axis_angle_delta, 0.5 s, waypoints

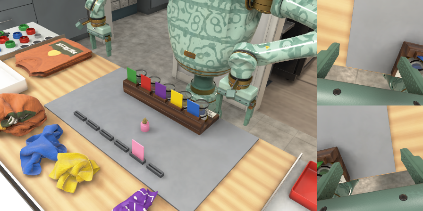R 349 -343 1040, 0 1 -100, -2 -100 -1, 95. L 363 333 1042, 0 0 -100, -2 -100 0, 95. Base. Camera 1089 627 1646, -61 -51 -61, -65 76 2

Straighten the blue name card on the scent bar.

right position: 0.0 0.0 0.0; rotation: -0.84 0.55 -0.01 0.2
left position: -0.6 -4.9 -0.7; rotation: 0.15 0.99 0.03 1.7; gripper: 8.4
base: 0.0 0.0 0.0
